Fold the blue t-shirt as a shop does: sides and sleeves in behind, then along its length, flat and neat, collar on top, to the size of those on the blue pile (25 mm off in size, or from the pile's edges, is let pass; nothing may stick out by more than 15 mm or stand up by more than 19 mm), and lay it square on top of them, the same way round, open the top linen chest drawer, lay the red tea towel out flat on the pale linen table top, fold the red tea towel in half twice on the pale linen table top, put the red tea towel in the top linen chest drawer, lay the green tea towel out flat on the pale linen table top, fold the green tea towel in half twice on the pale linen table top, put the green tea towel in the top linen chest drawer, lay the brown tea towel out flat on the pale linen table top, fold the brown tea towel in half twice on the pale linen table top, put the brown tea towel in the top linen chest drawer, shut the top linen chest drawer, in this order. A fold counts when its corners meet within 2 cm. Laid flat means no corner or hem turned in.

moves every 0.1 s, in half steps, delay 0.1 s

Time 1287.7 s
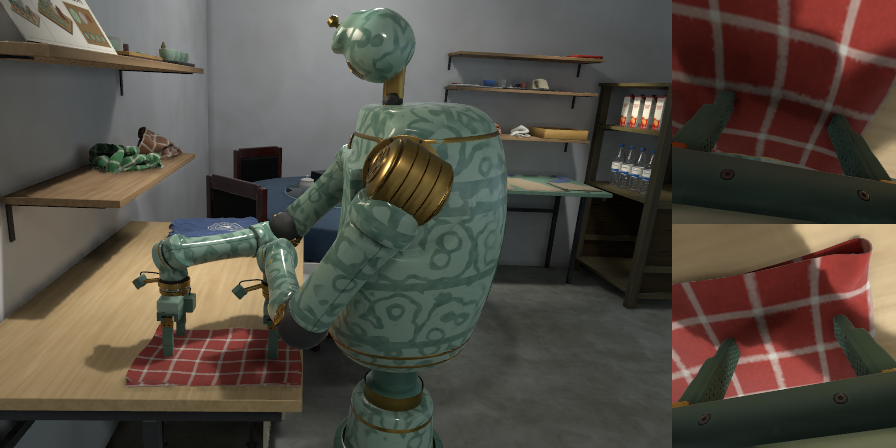C515 R414649515500600501498499600090e472589559 L471648517500600500498500600090e489597447

hold
R507502501 L508504500
R514502502 L516504501
R520502502 L521504501e503502497
R524502501 L524504501e497500494
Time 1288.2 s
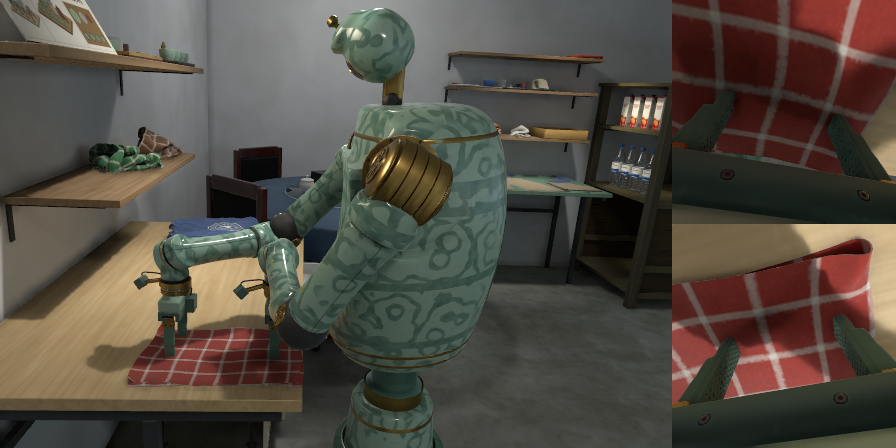C515 R416649516499600501498499600090e473590560 L473648517500600500498500600090e490597447

R525502499 L525504499e496500493
R524502501 L525504499e497500494
R523502502 L523504499e501502496
R520502502 L518504498e504502496
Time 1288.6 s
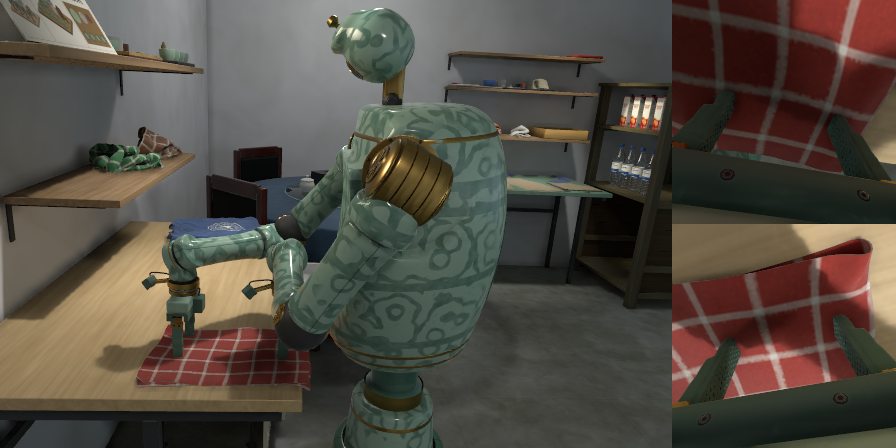C515 R420649516499600501498499600090e476591563 L478648517499600500498500600089e489597446

L513504498
hold
hold
hold
